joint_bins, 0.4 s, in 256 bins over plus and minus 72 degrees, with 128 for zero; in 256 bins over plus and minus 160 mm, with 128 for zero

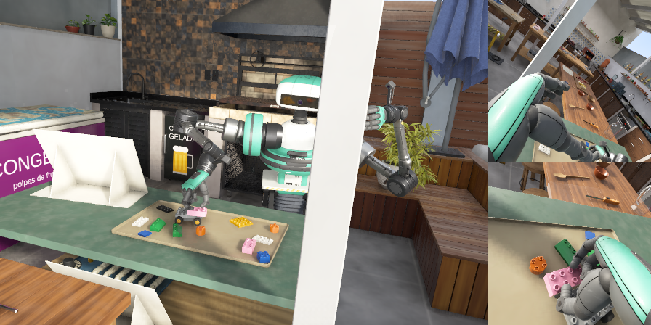R joints -37 104 40 117 58 -67 97, 530 -366 67, 15 16 -98, 70 -71 -1, 16, tips 17 25 107, 17 67 108, 6 45 65, -10 42 58, -21 41 52. L joints 56 45 3 125 85 -68 85, 451 135 431, 9 -98 -16, -99 -7 -8, 96, tips 15 12 123, 21 -106 124, 4 -106 125, -13 -107 122, -28 -104 102. Torso joints 210. Base. Camera 1740 -157 568, -97 -4 -25, -6 100 7

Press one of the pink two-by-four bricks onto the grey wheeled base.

136 105 127 132 123 123 108 2 128 129 128 128 127 128 128 128 127 128 128 127 128 129 128 128 128 128 128 128 128 128 255 128 128 128 128 128 128 128 128 128 128 128 128 128 128 128 128 128 128 128
